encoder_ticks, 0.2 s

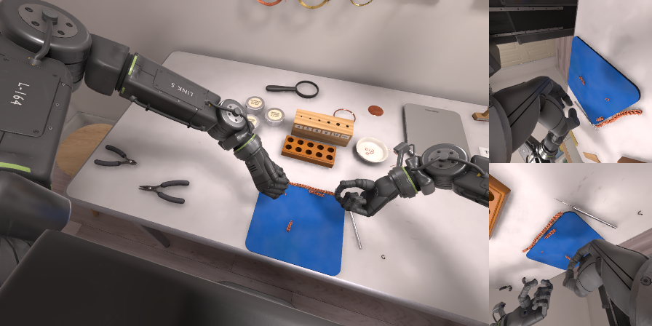R joints 77 57 -106 103 -44 56 -65, 403 -106 842, -11 99 -8, -40 -12 -91, 0, tips 14 34 90, 17 44 91, 6 37 57, -8 35 51, -18 34 46. L joints 96 34 -130 106 -17 32 2, 402 5 826, 33 -73 -59, 94 27 18, 0, tips 15 -30 91, 15 -49 92, 5 -37 62, -8 -34 55, -18 -33 50. Torso joints 668. Camera 121 19 1325, 52 15 -84, 28 -96 0
2929,2692,837,3215,1546,2681,1310,0,14,34,90,17,44,91,6,37,57,-8,35,51,-18,34,46,3138,2440,569,3259,1850,2411,2068,0,15,-30,91,15,-49,92,5,-37,62,-8,-34,55,-18,-33,50,668

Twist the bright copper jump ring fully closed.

2929,2692,837,3215,1545,2681,1311,0,15,37,89,17,41,90,6,37,57,-8,34,50,-17,34,46,3175,2404,537,3255,1900,2391,2187,0,14,-29,90,15,-48,92,5,-37,63,-8,-34,55,-18,-33,49,668
